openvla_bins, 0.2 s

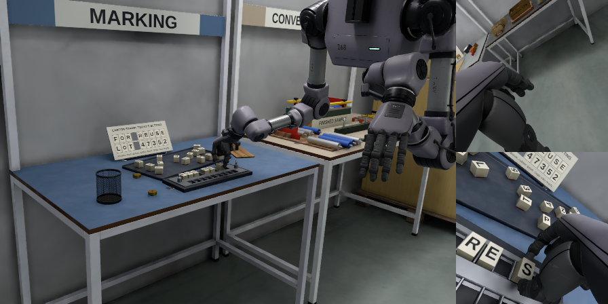R -27 44 1619, -5 96 26, -63 -23 74, 14, tips 15 26 124, 22 65 125, 5 45 63, -12 43 55, -28 40 51. L 309 31 876, -5 97 25, 53 -19 83, 96, tips 15 12 123, 26 -105 124, 5 -106 125, -16 -106 122, -40 -102 103. Base. Camera 501, 5 -96 -26

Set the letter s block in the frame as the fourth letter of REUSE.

128 131 129 128 128 128 0 128 128 128 128 128 128 128 128 128 128 128 128 128 128 128 128 128 128 128 128 128 255 128 128 128 128 128 128 128 128 128 128 128 128 128 128 128 128 128 128
